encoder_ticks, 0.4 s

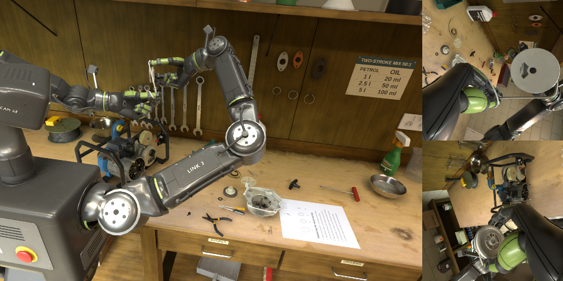R joints -41 124 76 81 158 -80 94, 419 -171 546, -25 97 -1, 55 13 -82, 60, tips 5 8 123, 24 81 125, 6 84 125, -10 43 56, -22 41 51. L joints 163 4 -131 118 -40 -30 -26, 351 -197 487, -9 -94 34, -71 30 64, 0, tips 16 -42 126, 24 -49 125, 6 -48 125, -10 -42 57, -22 -41 52. Torso joints 470. Camera -355 -447 770, 86 9 -50, 14 -99 7
1583,3458,2916,2965,3848,1138,3122,60,5,8,123,24,81,125,6,84,125,-10,43,56,-22,41,51,3907,2097,560,3390,1590,1712,1749,0,16,-42,126,24,-49,125,6,-48,125,-10,-42,57,-22,-41,52,470

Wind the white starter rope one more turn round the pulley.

1585,3461,2916,2961,3850,1137,3129,45,16,28,122,23,73,124,6,72,123,-10,43,56,-22,41,51,3840,2134,531,3386,1578,1684,1463,0,16,-55,122,22,-43,124,6,-45,124,-10,-42,57,-21,-41,52,470
